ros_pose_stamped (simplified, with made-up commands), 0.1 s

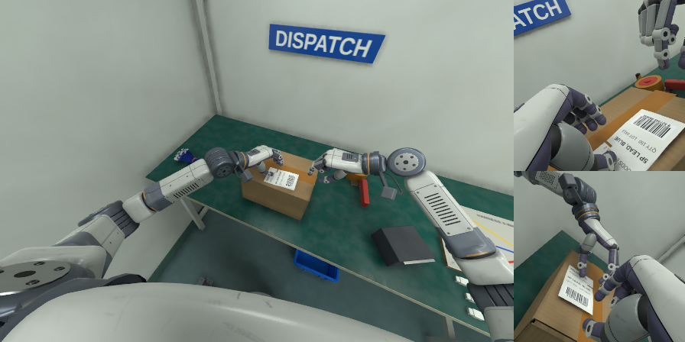R 502 -112 223, 11 41 -91, 22 88 42, 14, tips 15 26 124, 15 67 126, 6 44 74, -10 40 66, -21 39 59. L 549 26 181, 20 -51 -83, -73 49 -48, 35, tips 14 -22 125, 21 -72 125, 4 -72 125, -13 -74 121, -27 -75 109. Base. Camera 125 15 663, 63 12 -77, 19 -98 0
right_pose: {position: {x: 0.5016, y: -0.1118, z: 0.2233}, orientation: {x: 0.119, y: 0.969, z: 0.216, w: 0.028}}
right_gripper: {position: 0.0142}
right_thumb: {thumb_x: 0.0154, thumb_y: 0.0261, thumb_z: 0.1245}
right_index: {index_x: 0.0150, index_y: 0.0670, index_z: 0.1256}
right_middle: {middle_x: 0.0065, middle_y: 0.0436, middle_z: 0.0740}
right_ring: {ring_x: -0.0098, ring_y: 0.0401, ring_z: 0.0662}
right_little: {little_x: -0.0212, little_y: 0.0393, little_z: 0.0594}
left_pose: {position: {x: 0.5486, y: 0.0258, z: 0.1814}, orientation: {x: 0.415, y: -0.863, z: 0.287, w: 0.020}}
left_gripper: {position: 0.0349}
left_thumb: {thumb_x: 0.0142, thumb_y: -0.0222, thumb_z: 0.1245}
left_index: {index_x: 0.0206, index_y: -0.0720, index_z: 0.1253}
left_middle: {middle_x: 0.0040, middle_y: -0.0723, middle_z: 0.1254}
left_ring: {ring_x: -0.0126, ring_y: -0.0737, ring_z: 0.1212}
left_little: {little_x: -0.0274, little_y: -0.0752, little_z: 0.1092}
base: {forward: 0.0000, left: 0.0000, turn_left: 0.000}

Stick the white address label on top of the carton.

right_pose: {position: {x: 0.4943, y: -0.1361, z: 0.2306}, orientation: {x: 0.119, y: 0.964, z: 0.234, w: 0.031}}
right_gripper: {position: 0.0410}
right_thumb: {thumb_x: 0.0155, thumb_y: 0.0083, thumb_z: 0.1243}
right_index: {index_x: 0.0150, index_y: 0.0856, index_z: 0.1255}
right_middle: {middle_x: 0.0064, middle_y: 0.0436, middle_z: 0.0741}
right_ring: {ring_x: -0.0099, ring_y: 0.0400, ring_z: 0.0656}
right_little: {little_x: -0.0218, little_y: 0.0395, little_z: 0.0593}
left_pose: {position: {x: 0.5434, y: -0.0117, z: 0.1753}, orientation: {x: 0.416, y: -0.864, z: 0.282, w: 0.023}}
left_gripper: {position: 0.0486}
left_thumb: {thumb_x: 0.0142, thumb_y: -0.0082, thumb_z: 0.1245}
left_index: {index_x: 0.0206, index_y: -0.0712, index_z: 0.1253}
left_middle: {middle_x: 0.0041, middle_y: -0.0724, middle_z: 0.1253}
left_ring: {ring_x: -0.0126, ring_y: -0.0735, ring_z: 0.1211}
left_little: {little_x: -0.0279, little_y: -0.0754, little_z: 0.1094}
base: {forward: 0.0001, left: 0.0000, turn_left: 0.000}
